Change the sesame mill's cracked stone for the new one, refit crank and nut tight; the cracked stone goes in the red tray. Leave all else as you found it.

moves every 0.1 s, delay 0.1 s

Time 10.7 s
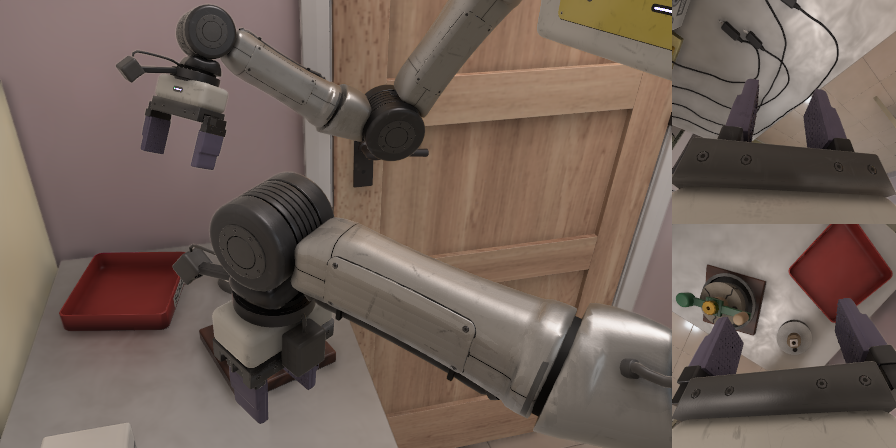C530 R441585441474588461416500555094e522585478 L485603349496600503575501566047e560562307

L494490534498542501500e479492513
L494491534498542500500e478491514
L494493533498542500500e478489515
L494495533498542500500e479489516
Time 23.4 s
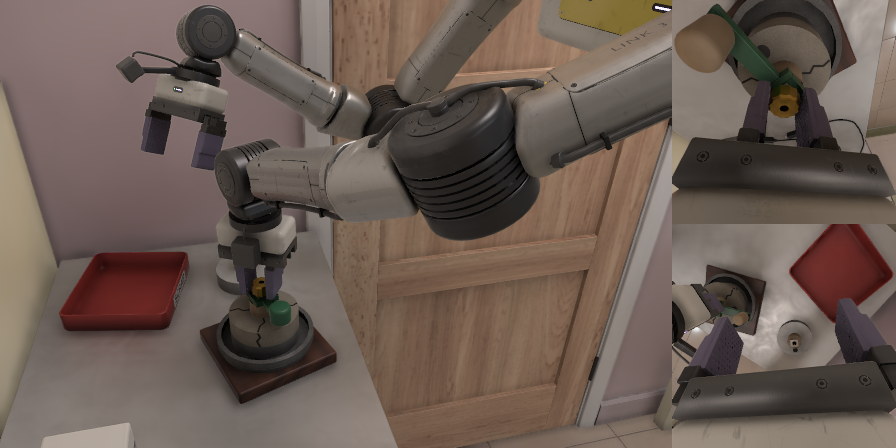C530 R441585441474588461416500555094e522584478 L473624414500600500598500483028e526549359

L499500502500442500500
L499500502500442500500
L499500502500442500500
L498500502500442500500
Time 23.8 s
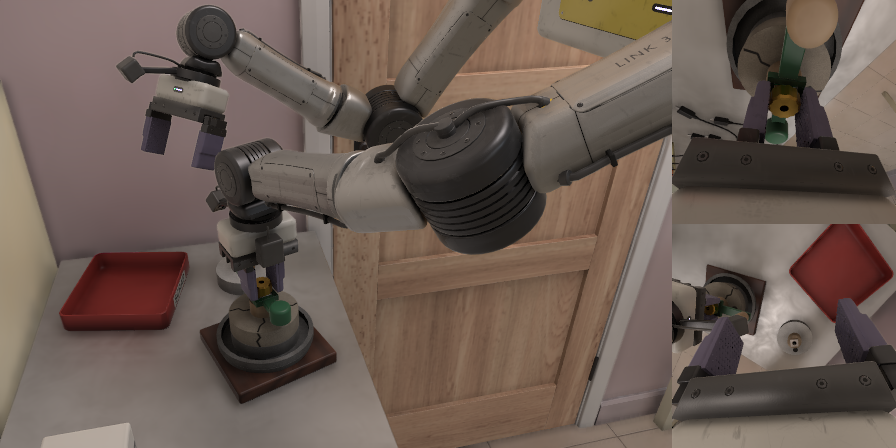C530 R441585441474588461416500555094e522585478 L473624414500600499580500560028e528552359

L498500502500442500500
L498500502500442500500
L498500501500442500500
L498500501500442500500
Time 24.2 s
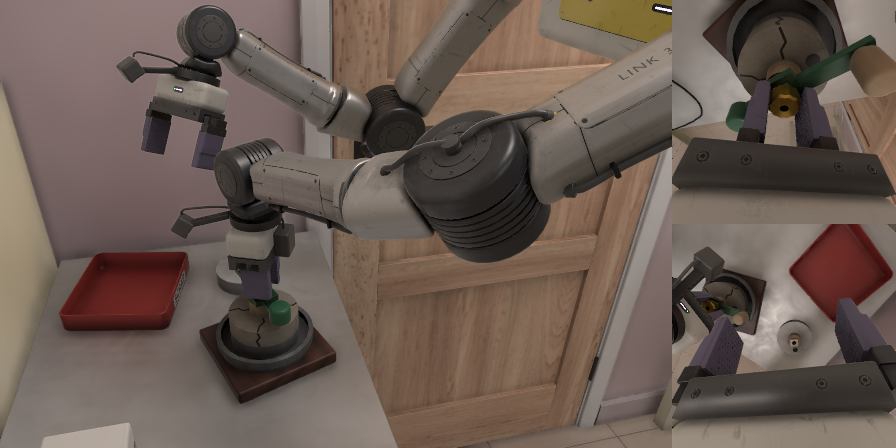C530 R441585441474588461416500555094e522585478 L473624414501600500510500600028e530555360

L498500501500442500500e508511505
L498500500500442500500
L498500500500442500500
L498500500500442500500
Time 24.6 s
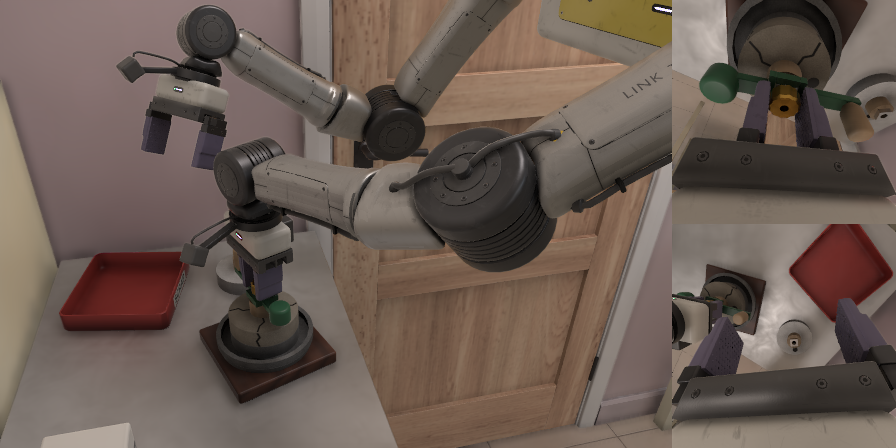C530 R441585441474588461416500555094e522585478 L473623414501600500433500575028e533560361

L499500500500442500500
L499500499500443500500
L499500499500447500500
L499500499500455500510
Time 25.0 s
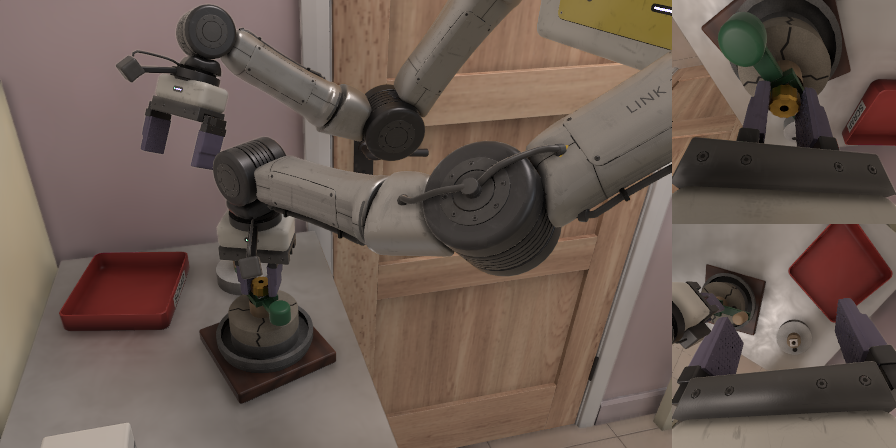C530 R441585441474588461416500555094e522585478 L473623414500600501400500503028e535563363

L500500499500472500508
L500500499
hold
hold
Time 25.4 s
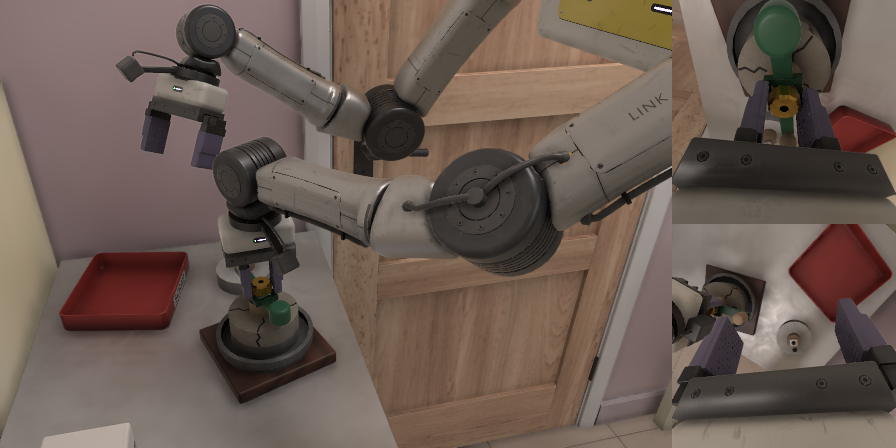C530 R441585441474588461416500555094e522585478 L473623414500600500405500470035e537565365

hold
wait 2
L500500500500517500500
L500500500500536500500
L500500500500549500500
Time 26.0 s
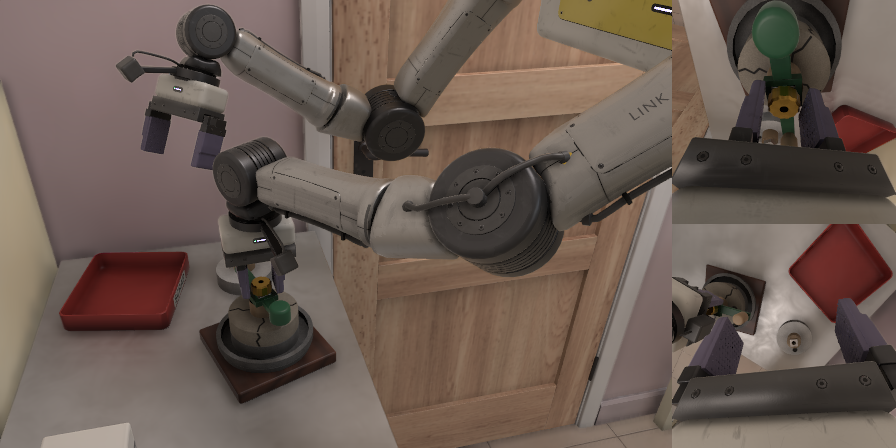C530 R441585441474588461416500555094e522585478 L473623414500600501403500478036e536564364

L500500500500554500500
L500500500500557500500
L500500500500558500500
L500499500500558500500
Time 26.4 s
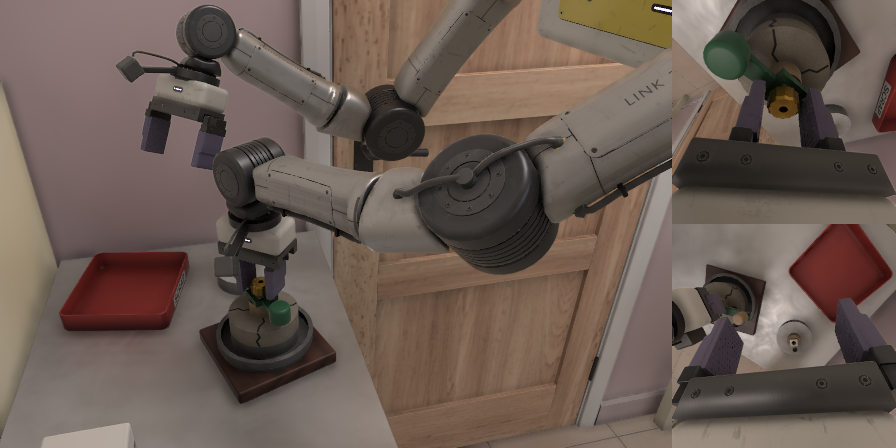C530 R441585441474588461416500555094e522585478 L473624414500600500413500550036e533561362

L500500500500557500500e495493498
L500500500500557500500
L500500500500558500500
L500499500500558500500
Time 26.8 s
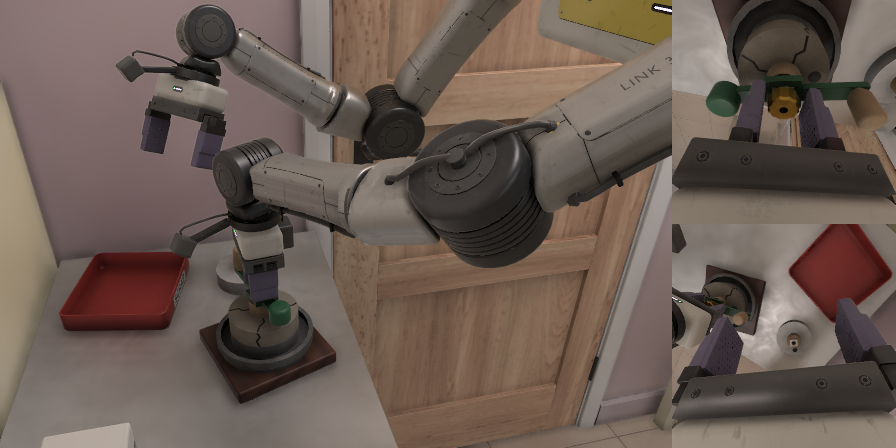C530 R441585441474588461416500555094e522584478 L473624414500600500477500597036e531557361

L500500500500557500500
L500500500500557500500
L500500500500557500500
L500500500500558500500
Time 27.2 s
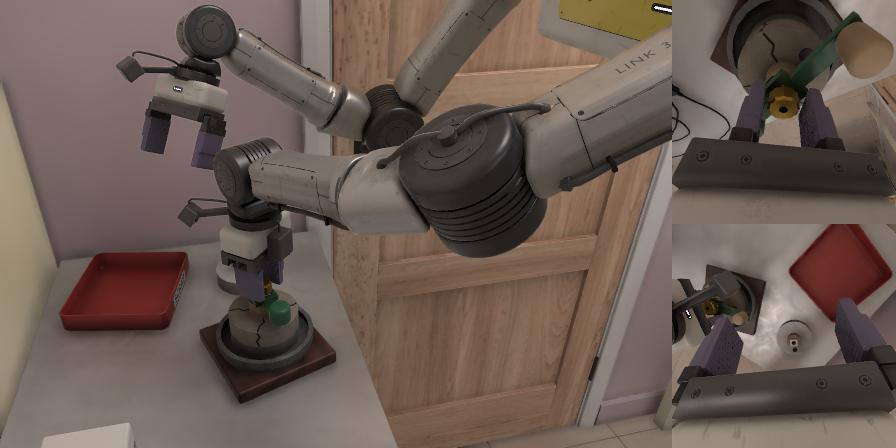C530 R441585441474588461416500555094e522584478 L473623414500600500555500583036e529554360

L500500500500558499500
L500500500500558500500
L499499500500557500500
L500500500500557500500e498497499
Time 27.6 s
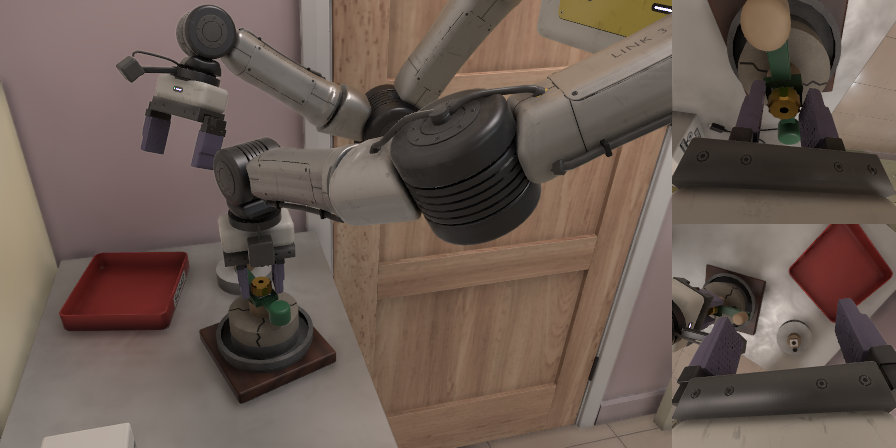C530 R441585441474588461416500555094e522584478 L473623414500600499599500516036e527550359

L500500500500557500500
L501500500500558499500
L500500499500558500500
L499500500500558500500
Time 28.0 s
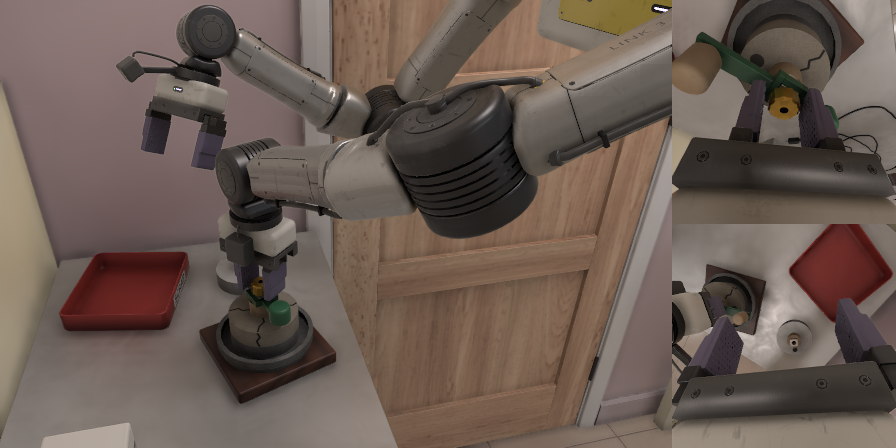C530 R441585441474588461416500555094e522585478 L473623414500600499579500439036e525548359

L500500500500558500500
L500499501500557500500
L500500501500556500500
L500500500500552500500
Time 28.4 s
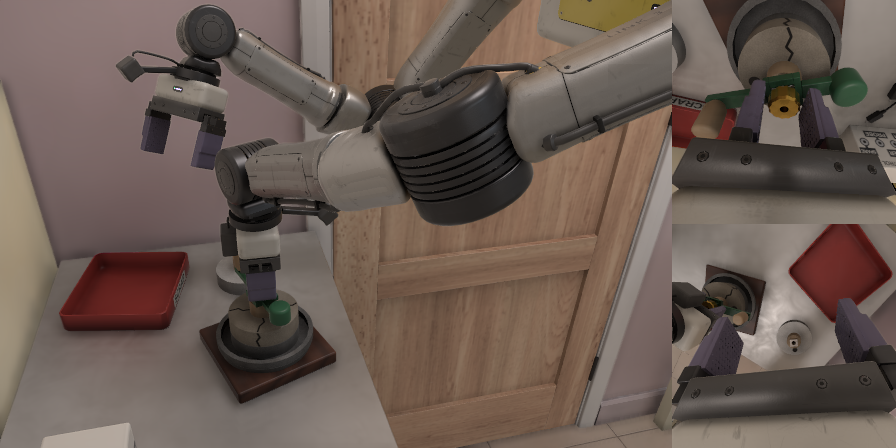C530 R441585441474588461416500555094e522585478 L473623414499600500509500400036e524545359

L500500500500545500487
L500500500500529500500
hold
L500500500500487500500
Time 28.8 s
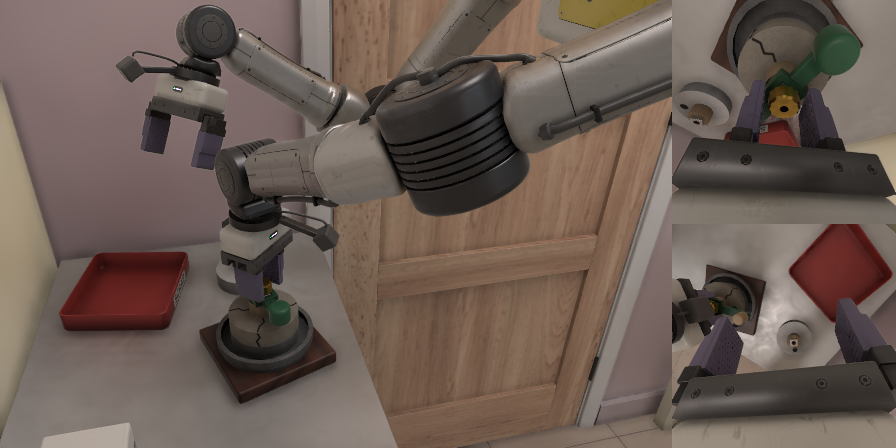C530 R441585441474588461416500555094e522585478 L473623414499600500450500414036e523544359

L500500500500466500500
L500500500500452500500
L500500500500445500500
L500500500500442500495
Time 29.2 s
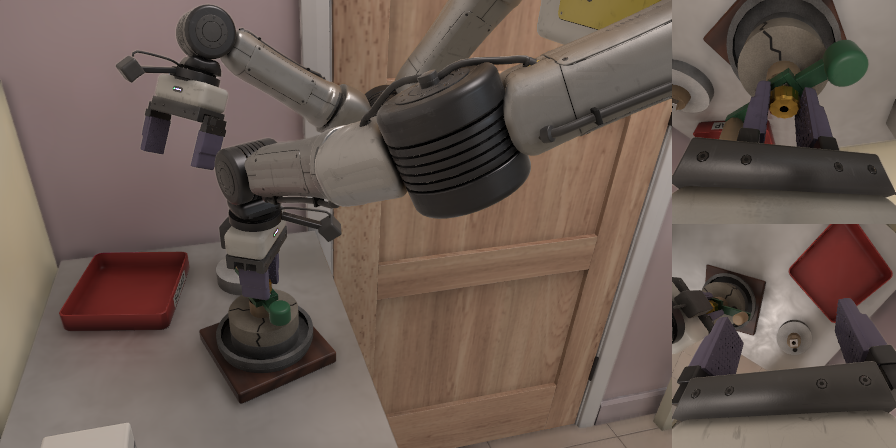C530 R441585441474588461416500555094e522585478 L473623414499600500485500401028e524545359

L500500500500442500500e504508500
L500500501500443500500
L500500501500442500500
L500500501500442500500
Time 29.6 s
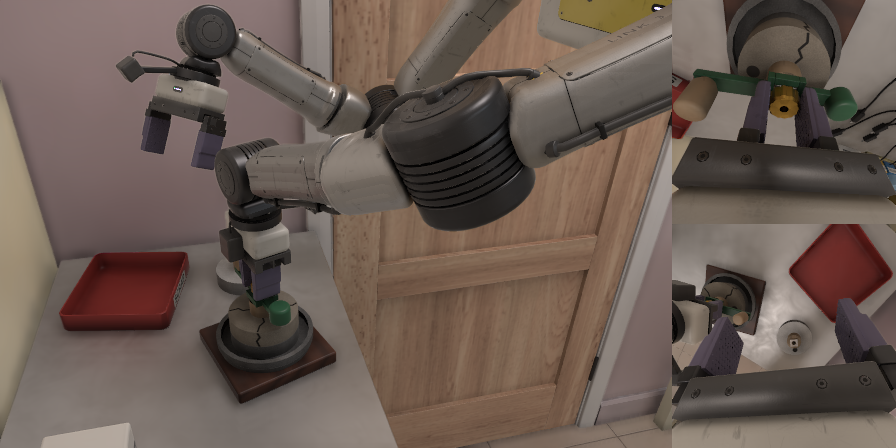C530 R441585441474588461416500555094e522585478 L473623414500600499562500422028e525547359

L500500501500442500500
L500500501500442500500
L500500501500442500500
L500500501500442500500
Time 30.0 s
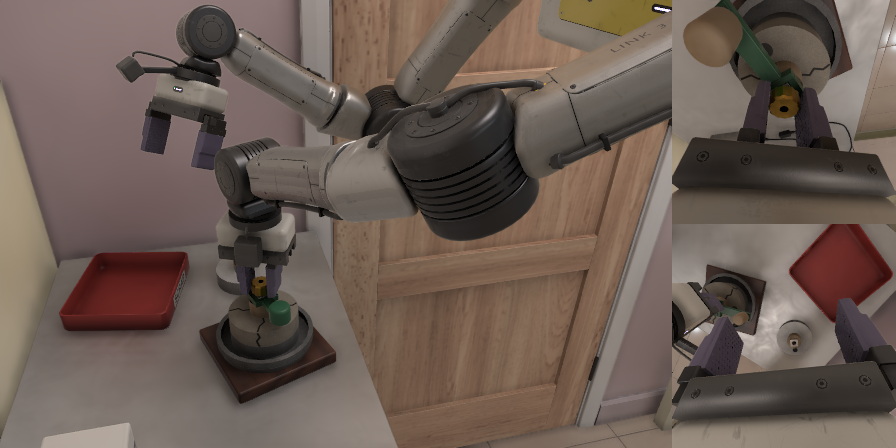C530 R441585441474588461416500555094e522585478 L473623414500600499600500493028e526550359

L500500501500442500500
L499499501500442500500e506510501
L499499501500442500500
L499499501500442501500
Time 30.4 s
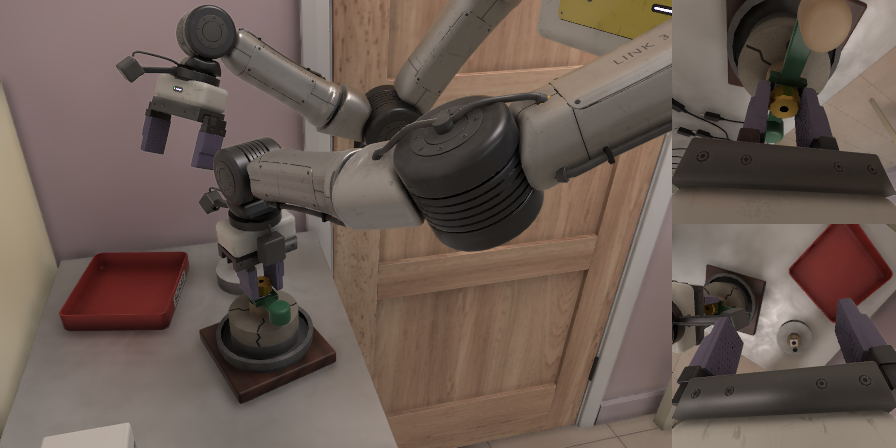C530 R441585441474588461416500555094e522585478 L473623414501600499573500568028e528553359

L499499501500442501500
L499499501500442500500
L499499501500442500500
L499499500500442500500
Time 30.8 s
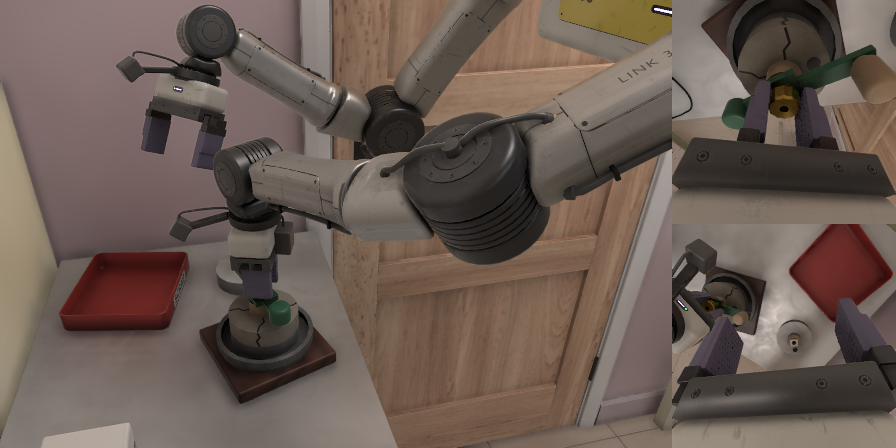C530 R441585441474588461416500555094e522585478 L473623414501600500499500600028e530556360

L499499500500442500500
L499499500499442500500
L499499500499443500500
L499499500500442500500e509511507
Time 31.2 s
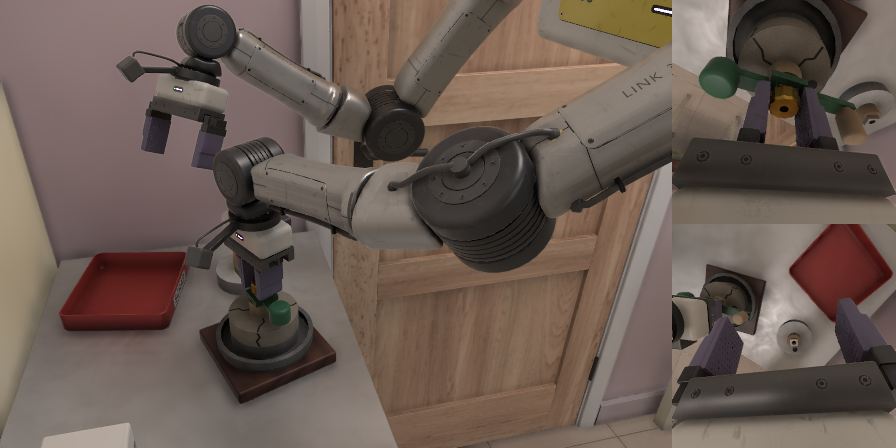C530 R441585441474588461416500555094e522585478 L473623414501600500426500567028e532560361

L499499500500443500500
L499499500500447500500
L499499500500455500510
L500499500500473500509
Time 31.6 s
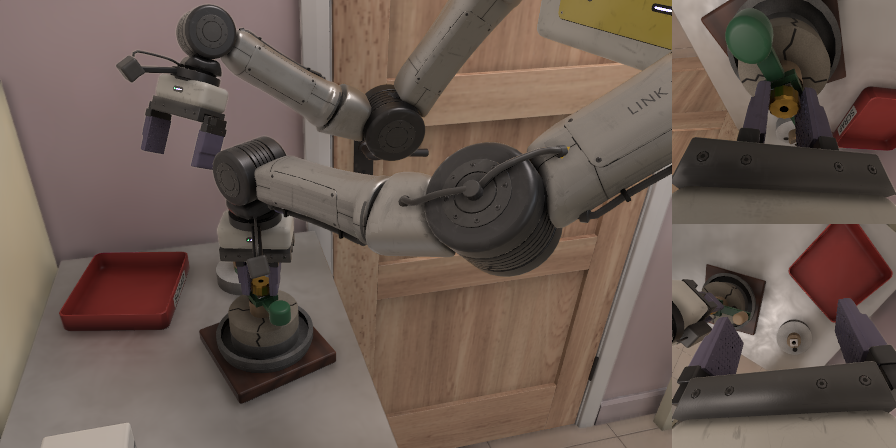C530 R441585441474588461416500555094e522585478 L473623414500600501400500494028e536564364

L500499500500490500500
hold
hold
hold
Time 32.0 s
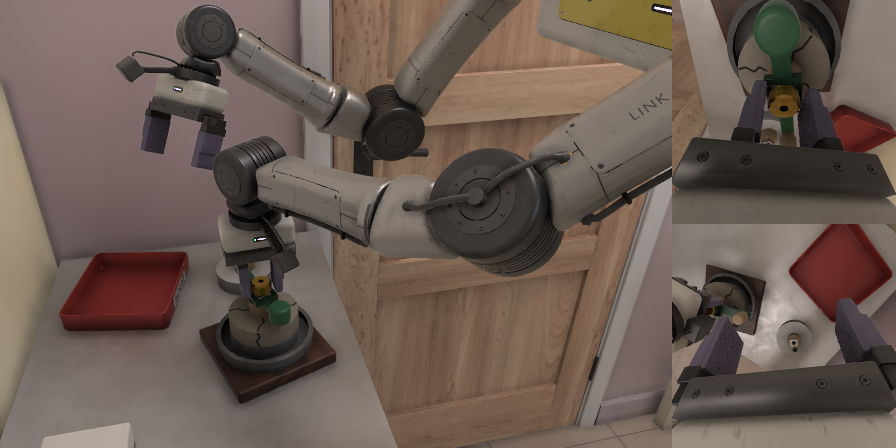C530 R441585441474588461416500555094e522585478 L473623414500600501405500470037e537565364

hold
hold
L500500500500517500500
L500500500500536500500
L500500499500549500500
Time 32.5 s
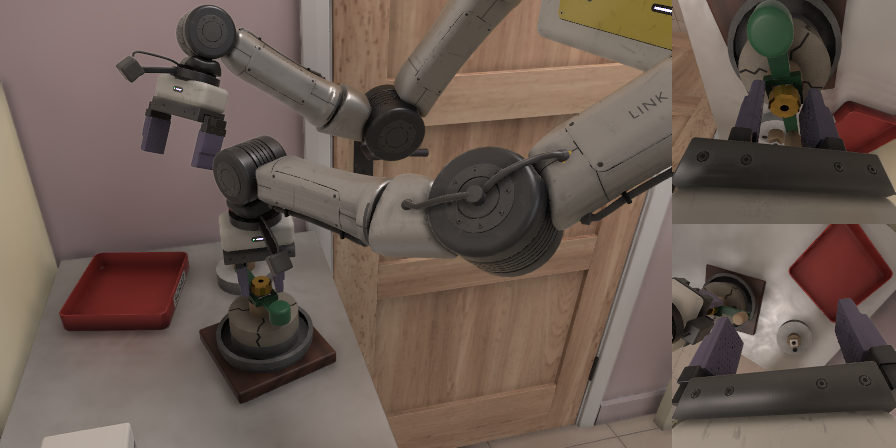C530 R441585441474588461416500555094e522585478 L473623414500600501401500485037e536564364

L500501500500554500500
L500500500500557500500
L500500500500557500500
L500500500500558500500
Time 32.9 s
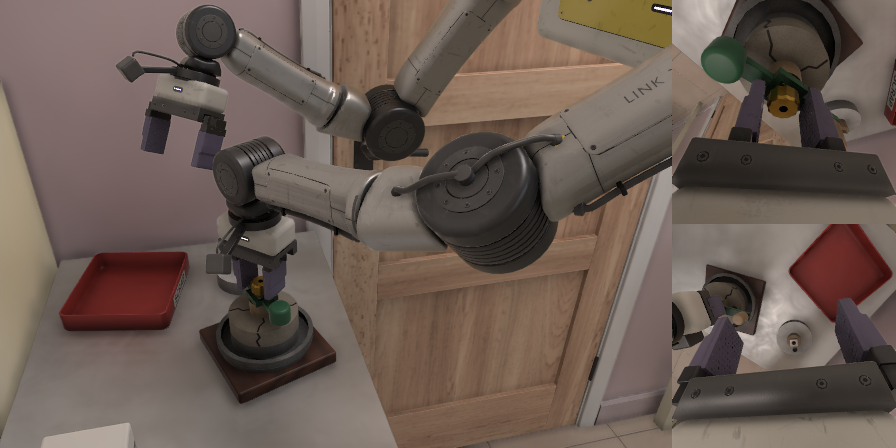C530 R441585441474588461416500555094e522585478 L473623414500600500419500559037e533561362

L500500500500558500500
L500500500500557500500
L500500500500557500500
L500500500500557500500
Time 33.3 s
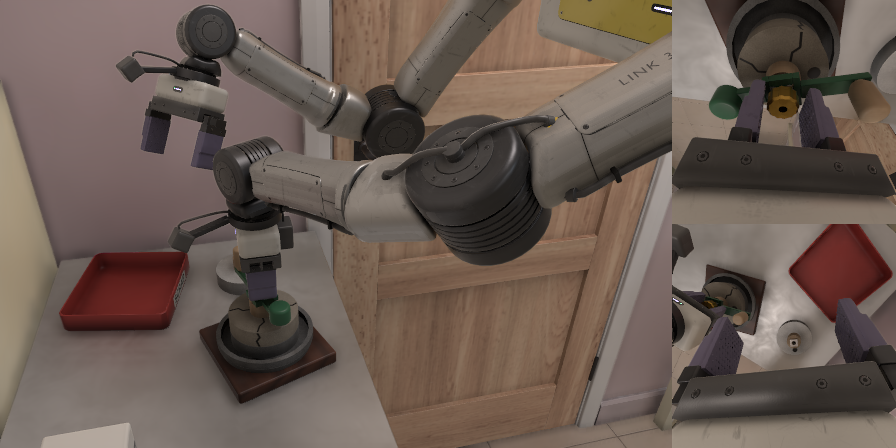C530 R441585441474588461416500555094e522585478 L473623414500600500488500599037e530557360

L500500500500557500500
L500500499500558500500e496495499
L500500500500558500500
L500500500500557500500
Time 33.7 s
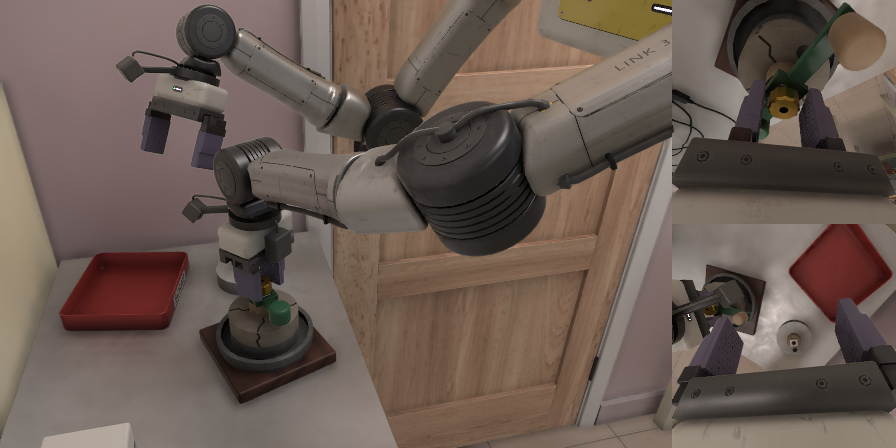C530 R441585441474588461416500555094e522585478 L473623414500600500564500577037e528553359

L500500500500557500500
L500500500500557500500
L500500500500558500500
L500500500500558499500
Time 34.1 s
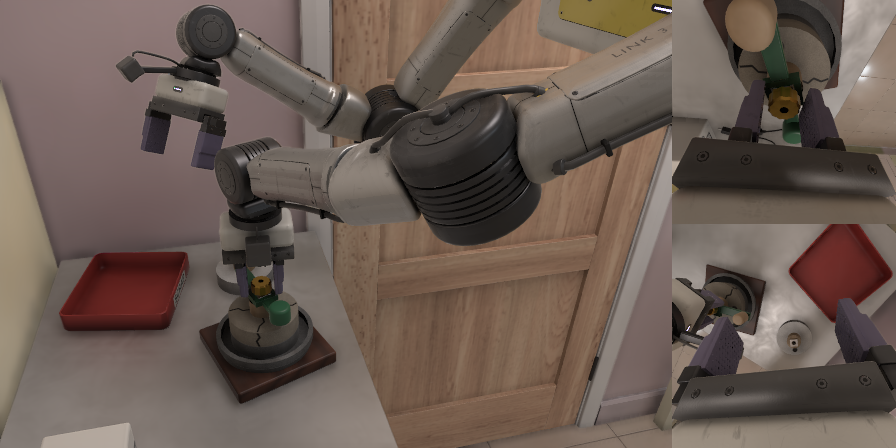C530 R441585441474588461416500555094e522585478 L473623414500600499600500506037e527550359

L500500500500557499500
L499500500500557500500
L500500500500557500500
L500500500500558500500
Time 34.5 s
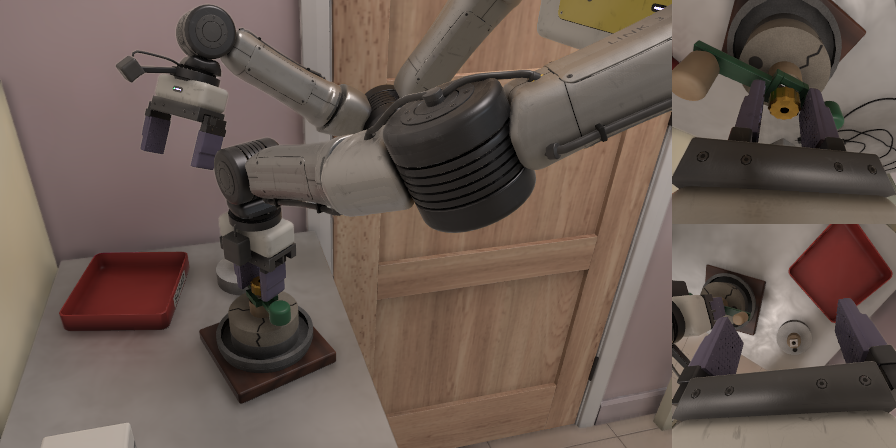C530 R441585441474588461416500555094e522585478 L473623414500600500572500431037e525547359

L500499501500558500500
L500500501500558500500
L500500500500556500500
L500500499500552500500
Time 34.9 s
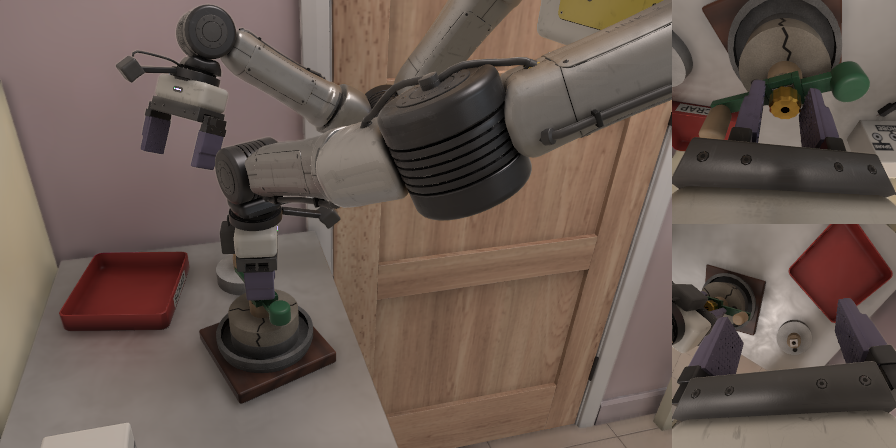C530 R441585441474588461416500555094e522585478 L473623414499600500499500400037e524545359

L500500500500545500486
L500500500500529500500
hold
L500500500500487500500
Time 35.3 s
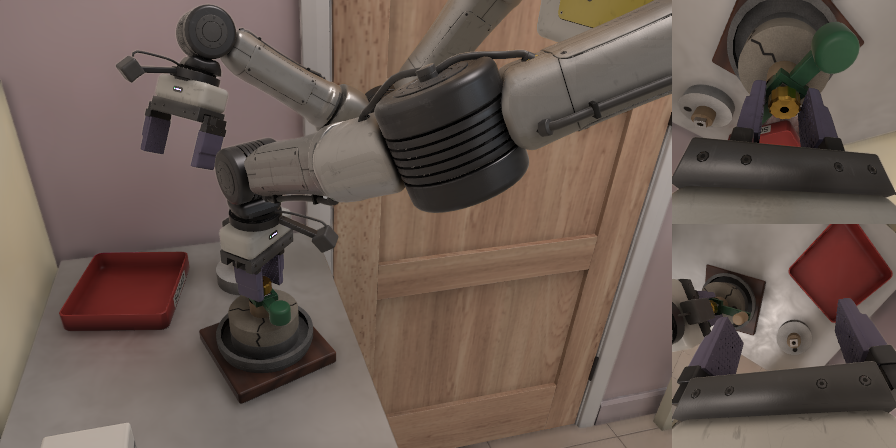C530 R441585441474588461416500555094e522585478 L473623414499600500448500415031e523543359

L500500500500466500500e502506500
L500500500500452500500
L500500500500445500500
L500500500500443500500
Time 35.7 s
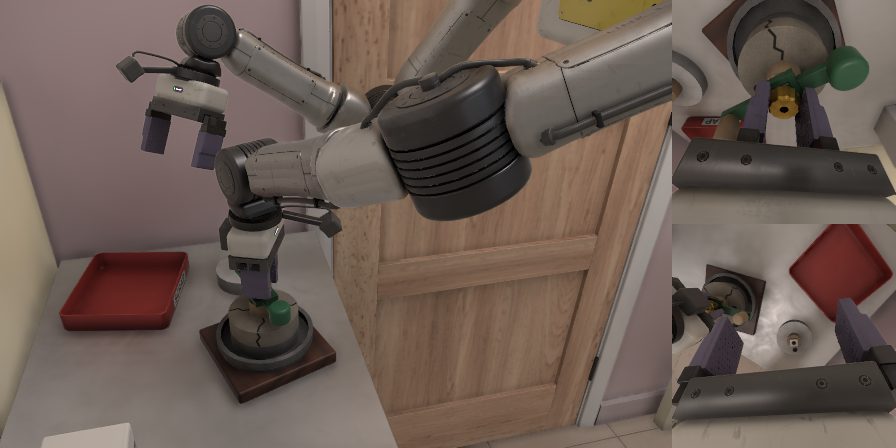C530 R441585441474588461416500555094e522585478 L473623414499600500495500400029e524545359

L500500500500442500500
L500500501500442500500
L500500501500442500500
L500500501500442500500
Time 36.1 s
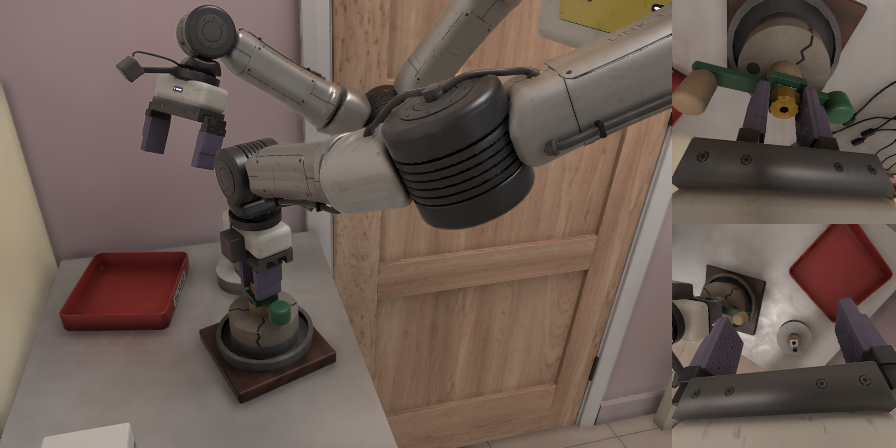C530 R441585441474588461416500555094e522585478 L473623414500600499570500428029e525547359

L500500501500442500500
L500500501500441500500e505509501
L500500501500441500500
L500500501500442500500
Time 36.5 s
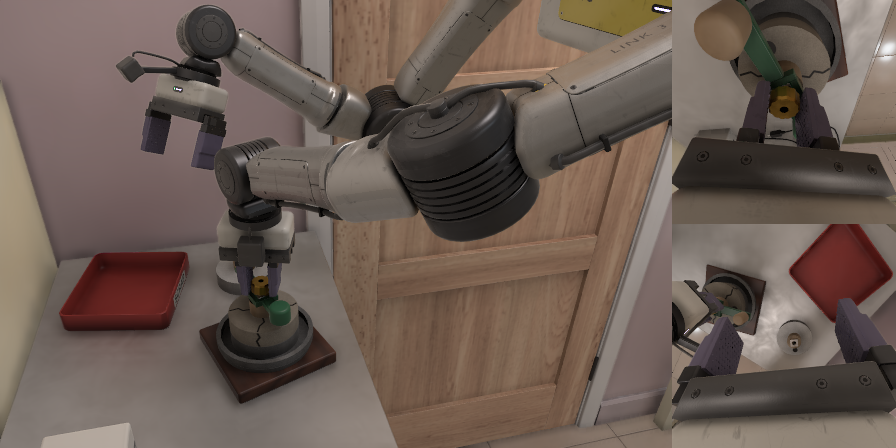C530 R441585441474588461416500555094e522585478 L473623414500600499600500503029e526549359

L500500501500443500500
L500500501500442500500
L499500501500442500500
L499500501500442500500
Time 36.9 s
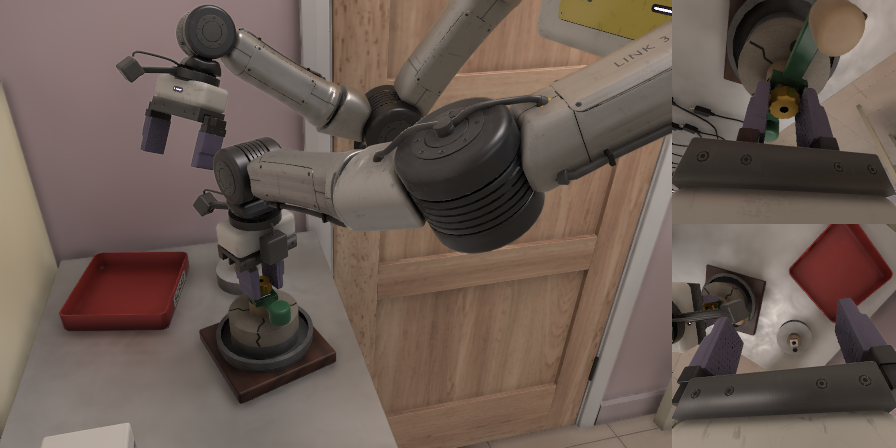C530 R441585441474588461416500555094e522585478 L473623414501600499566500575029e528552359

L499500501500442500500
L499500501500442500500
L499500501500442500500e507511503
L499500501500442500500
